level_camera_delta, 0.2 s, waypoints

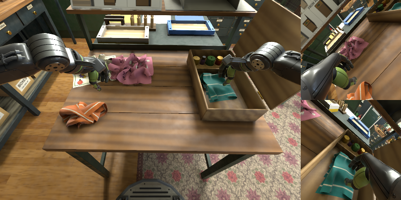R 340 441 468, 0 100 1, 0 -1 100, 36, tips 15 21 125, 21 72 126, 4 72 125, -12 73 122, -28 74 109. L -179 376 370, 0 100 1, -27 1 -96, 29, tips 15 -25 124, 21 -69 125, 4 -69 125, -13 -69 122, -27 -71 109. Base. Head 0 52. Camera 522, 1 79 61, 100 -1 0

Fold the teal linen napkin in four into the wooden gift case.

R501511481499492500501t500500500i500499500m500500500r500500500l500500500 L500500500500500500501t500501500i500499501m500501500r501500500l500500500 B500500500
